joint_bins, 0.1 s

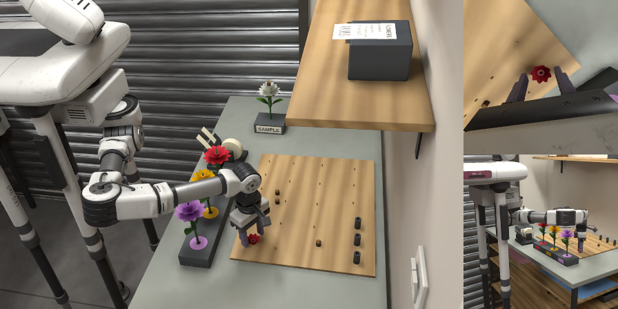R joints 76 98 -98 118 -86 79 -106, 652 -129 36, 0 1 -100, -55 -84 -1, 53. Torso joints 636. Base. Camera 910 -976 997, -26 76 -60, 96 25 -10

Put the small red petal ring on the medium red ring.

128 128 128 128 128 128 128 116 128 128 128 128
